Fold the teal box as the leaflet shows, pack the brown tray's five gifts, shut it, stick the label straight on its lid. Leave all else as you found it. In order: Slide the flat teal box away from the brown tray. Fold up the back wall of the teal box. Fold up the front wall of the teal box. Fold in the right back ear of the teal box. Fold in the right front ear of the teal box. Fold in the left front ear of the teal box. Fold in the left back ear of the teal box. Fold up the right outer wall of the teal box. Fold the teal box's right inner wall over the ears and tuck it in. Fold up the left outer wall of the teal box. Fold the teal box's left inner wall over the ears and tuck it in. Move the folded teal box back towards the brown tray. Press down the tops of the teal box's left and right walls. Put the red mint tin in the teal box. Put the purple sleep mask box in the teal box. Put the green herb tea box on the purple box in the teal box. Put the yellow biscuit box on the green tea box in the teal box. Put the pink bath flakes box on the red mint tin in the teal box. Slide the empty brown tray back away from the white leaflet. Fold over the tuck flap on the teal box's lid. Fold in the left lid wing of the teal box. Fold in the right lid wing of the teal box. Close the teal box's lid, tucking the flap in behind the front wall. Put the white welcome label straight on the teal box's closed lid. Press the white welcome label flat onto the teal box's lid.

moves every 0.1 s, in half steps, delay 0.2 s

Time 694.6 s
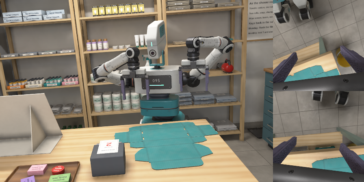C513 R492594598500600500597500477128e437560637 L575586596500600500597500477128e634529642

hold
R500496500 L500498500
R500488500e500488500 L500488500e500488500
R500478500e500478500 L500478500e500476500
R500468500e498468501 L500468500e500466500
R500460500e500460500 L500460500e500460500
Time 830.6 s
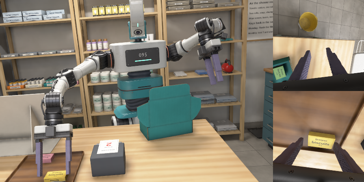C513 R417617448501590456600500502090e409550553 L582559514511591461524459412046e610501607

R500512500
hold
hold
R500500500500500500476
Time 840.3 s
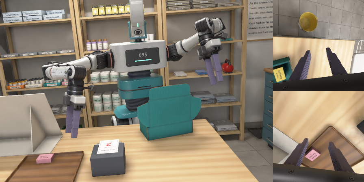C513 R420601498480597488553500415061e387541566 L582559514511591461524459412046e610501607

R449504471500534500500e512492488
R451504471500534500500
R451502473498536502500
R451504473498536502500
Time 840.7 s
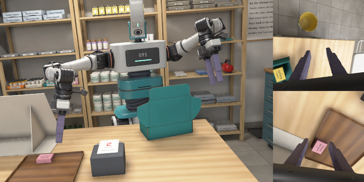C513 R407602491477597495524501403061e391540563 L582559514511591461524459412046e610501607

R453504473498534500500
R470500483498520500500
hold
hold
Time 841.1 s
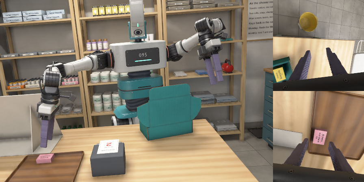C513 R397603486477597500501500400061e396540559 L582559514511591461524459412046e610501607

R500500500
hold
hold
hold
R500502498
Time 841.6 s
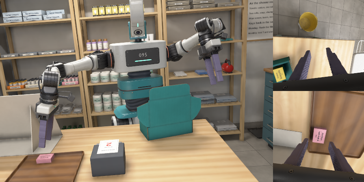C513 R397602486476597499501500400061e395540559 L582559514511591461524459412046e610501607

hold
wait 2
R494530502
R488558502
R488562500
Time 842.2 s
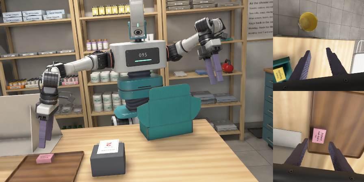C513 R397603486476597499501499400061e396541559 L582559514511591461524459412046e610501607

R492548500
R496530500
R500518498
R500510490
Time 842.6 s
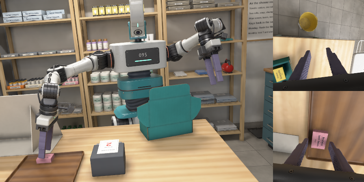C513 R395615486476597500501500400061e396545560 L582559514511591461524459412046e610501607

R500502482
R502498478
R500500480
R500500494
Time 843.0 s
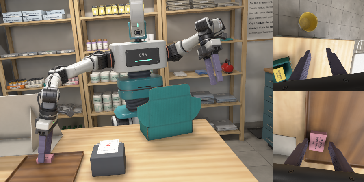C513 R395617483476597500501500400061e400546557 L582559514511591461524459412046e610501607

R500500508
R498510510
R500518504
hold
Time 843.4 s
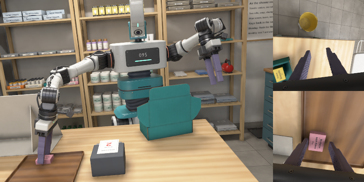C513 R395618483476597499501500400061e399547557 L582559514511591461524459412046e610501607

R500502500
R500500500500500500475
hold
R500500500
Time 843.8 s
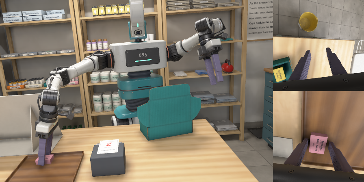C513 R395620483476597499501500400061e400547557 L582559514511591461524459412046e610501607

hold
R500496500
R500474500
R500452500
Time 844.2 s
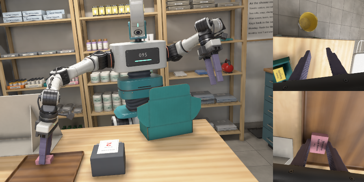C513 R395620483476597499501500400044e400547557 L582559514511591461524459412046e610501607

R500442500e494470500
R500446500
R500466500
hold
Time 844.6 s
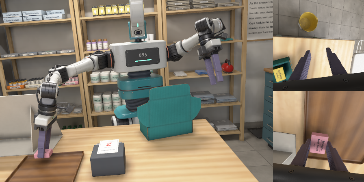C513 R395609483476597499501499400044e398542558 L582559514511591461524459412046e610501607

hold
hold
R524498515500484500500
R545494527500468500500
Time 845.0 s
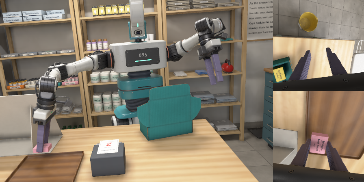C513 R395607483476597499501500400044e398541557 L582559514511591461524459412046e610501607

R551492531500464500500
R553492529502464500500
R553494529502464500500
R553494531502464498500
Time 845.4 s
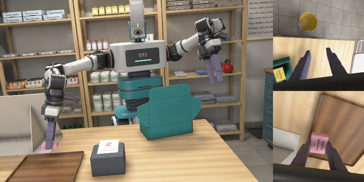C513 R403606487476597494520499402044e392542562 L582559514511591461524459412046e610501607

R553494531502464498500
R551494529502466500500
R553494529500466500500
R553494531500464500500e492494508
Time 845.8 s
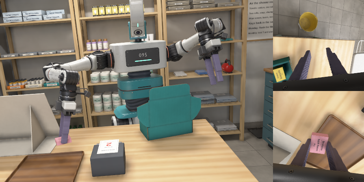C513 R416604495479597488550500413044e388542566 L582559514511591461524459412046e610501607

R553494531502464500500e494492506
R553494529502464498500e498496502
R555494529502464498500e498500502
R553492531500464500500e502498498
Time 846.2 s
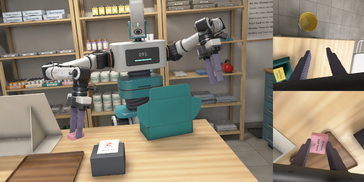C513 R428603502483597482572500430044e387541567 L582559514511591461524459412046e610501607

R553492531500464500500e500494498
R553494529502464498500e506498494
R553494529502466500500
R555494531500466500500
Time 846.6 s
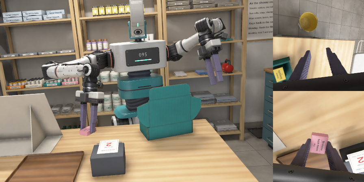C513 R440601509488597478588500453044e387540567 L582559514511591461524459412046e610502607

R555494531500464500500
R555494531502464500500
R555494533502464498500
R559492533500464498500
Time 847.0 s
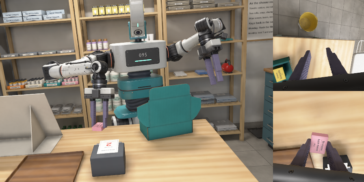C513 R453600515494597476598500479044e390541564 L582559514511591461524459412046e610501607

R567494535500464500500
R577494536500466500500e541496469
R587496536500470500500e551496463
R595498538500474500500e567500457
